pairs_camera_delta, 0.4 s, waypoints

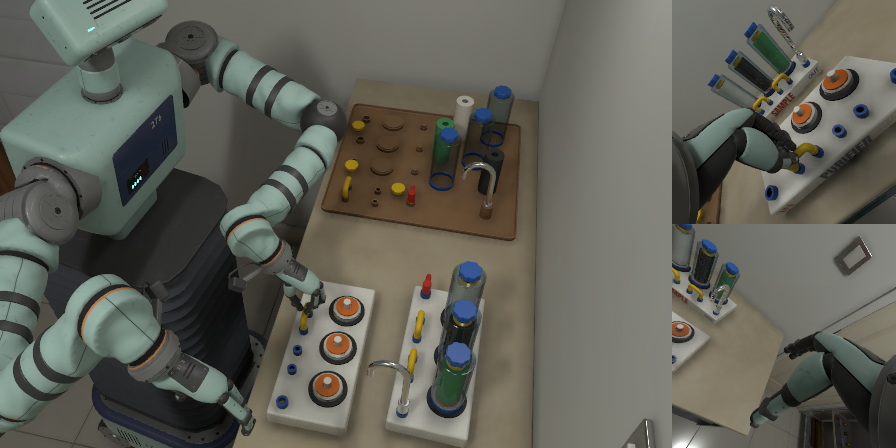R -157 237 837, 0 67 74, 92 28 -26, 81, tips 13 -10 103, 18 89 104, 3 90 105. L -57 154 1202, 0 67 74, -98 -16 14, 2, tips 13 -31 104, 18 -45 105, 3 -46 105. Base. Camera 1906, 0 -67 -74

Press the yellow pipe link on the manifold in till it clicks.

R: position x=+0 y=-1 z=+0 | L: position x=+0 y=+1 z=+1 grip=-2 thumb thumb_x=+0 thumb_y=-5 thumb_z=+0 index index_x=+0 index_y=+3 index_z=+0 middle middle_x=+0 middle_y=+3 middle_z=+0 | base forward=+0 left=+0 turn_left=+0.0
